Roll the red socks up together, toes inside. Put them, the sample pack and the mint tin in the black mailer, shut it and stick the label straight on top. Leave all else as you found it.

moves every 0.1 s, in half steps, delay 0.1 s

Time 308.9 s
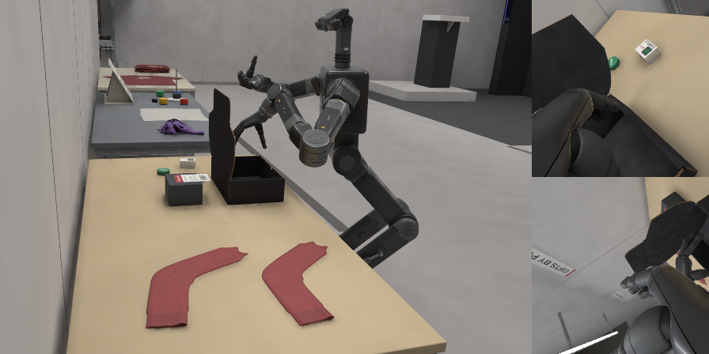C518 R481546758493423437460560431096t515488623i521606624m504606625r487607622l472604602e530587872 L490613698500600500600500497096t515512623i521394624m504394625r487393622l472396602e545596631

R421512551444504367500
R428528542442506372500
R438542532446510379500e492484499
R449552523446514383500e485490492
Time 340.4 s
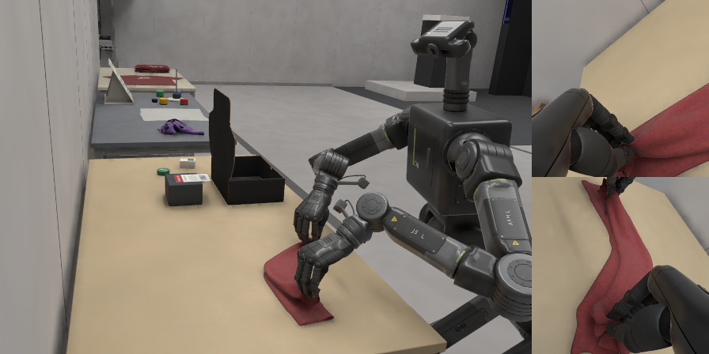C518 R541641550499600497445497417000t515537625i521550626m503547625r488547622l472549609e558614648 L530636481481598492591521537000t515464624i522452625m505453625r488453622l472451609e622608444

R516502497
R512504498
L500498502
hold
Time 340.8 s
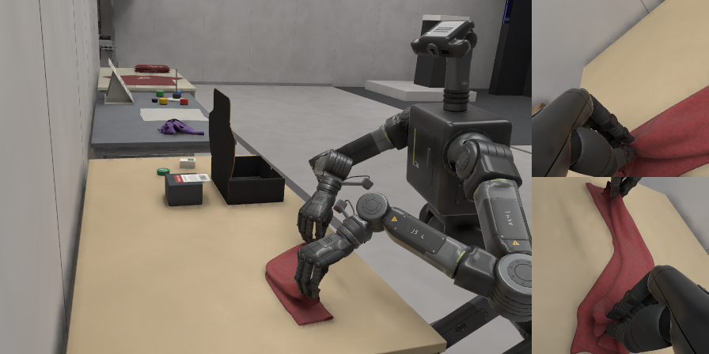C518 R544641549499600497445497417000t515537625i521550626m503547625r488547622l472549609e558615647 L530636481481598492591521537000t515464624i522452625m505453625r488453622l472451609e622608444

R503500504
hold
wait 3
Ri498481491 Lt504470487i497516492
Rt502520492i499493497m501503499r499508501l498508502 Lt502482493i498505498m499497499r499492501l497492502
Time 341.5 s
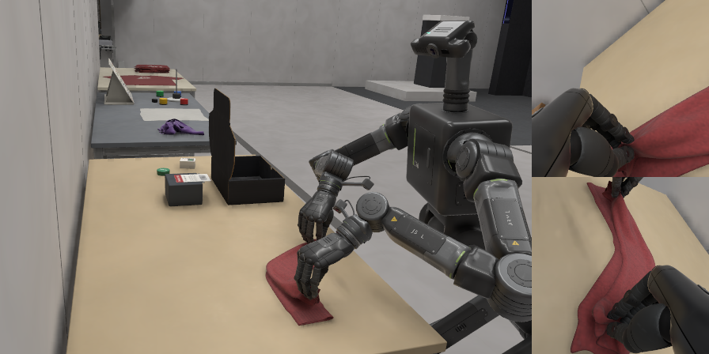C518 R544641549499600497445497417000t515537625i521550626m503547625r488547622l472549609e558615647 L530636481481598492591521537000t515464624i522452625m505453625r488453622l472451609e622608444

Rt500494499i500513501m500521502r499524502l497523502 L500496502t501506500i500483502m499477502r498474502l497476502
Rt500477500i500528500m500530501r499530500l499529500 Lt500526501i500467501m500468501r498463501l500468500
Rt500471500i500528499m500525500r500521499l502521499 Lt500532501i500466499m501473500r501474499
Rt500479500i500518499m501512499r501509498l502511499 Lt500522500i499480498m501488499r502490498l501487498
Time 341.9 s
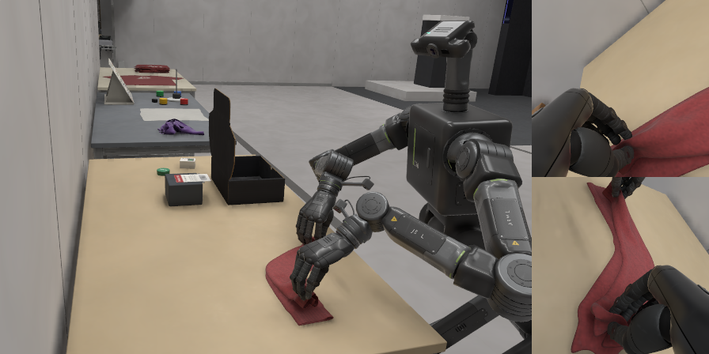C518 R544641549499600497445497417030t515526625i521569627m503571626r486573623l470574611e558615647 L530636481481598492591521537035t515478625i522428627m504428627r485423624l470424611e622608444

Rt500492500i500507499m501507499r501506499l502507499 Lt500507499i500493499m500492499r502496498l502493499
Rm500504500 Li500499500
hold
hold
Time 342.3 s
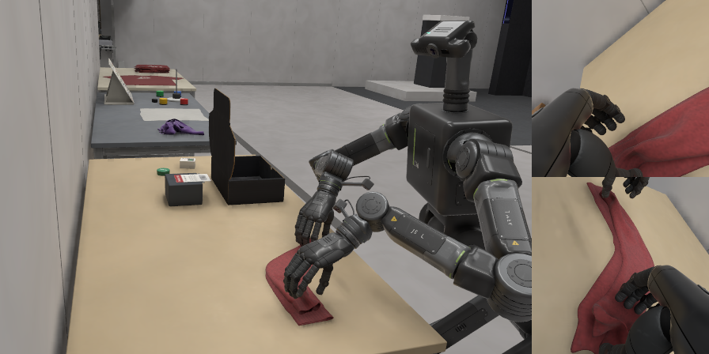C518 R544641549499600497445497417054t515512625i521581625m504581625r487581622l472583610e558615647 L530636481481598492591521537060t515491624i521415626m504417625r488416621l472414610e622608444

hold
L502496502
L502494502
L502492502
R500496502 L500492502
L500488502
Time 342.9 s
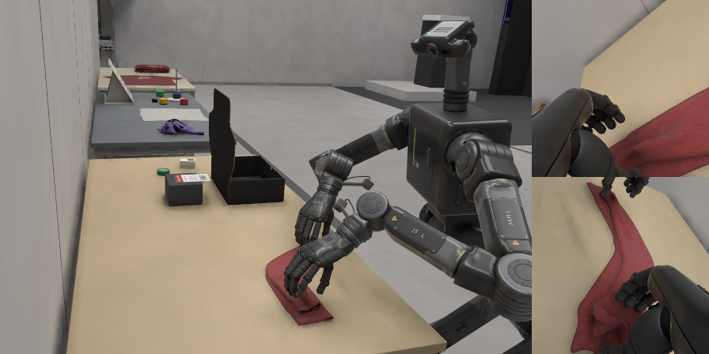C518 R544641549499600497445497417055t515512625i521582625m504581625r487581622l472584610e558615647 L530635481481598492591521537060t515491624i521415626m504416625r488415621l473414610e622607444

L500484502
L500474502
R500496502 L500464500
L495452497500504502500
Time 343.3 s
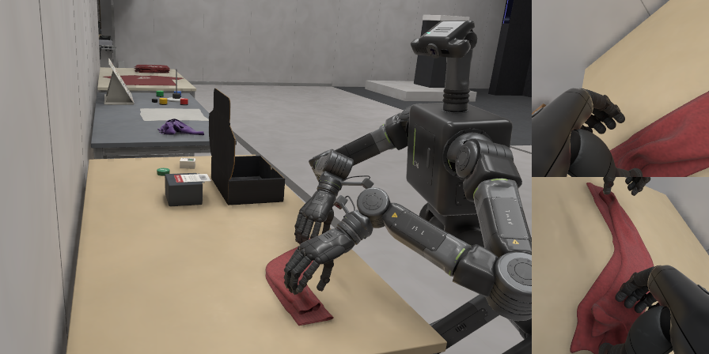C518 R544641549499600497445497417055t515512625i521582625m504581625r487581622l472584610e558615647 L530632481481598492591521537060t515491624i521415626m504416625r488415621l473414610e621606444

R500494502 L489446494499510506500
R502494500 L475438486498520512500
R502494500 L464434476497528517500
R502494502 L454432469495534521500
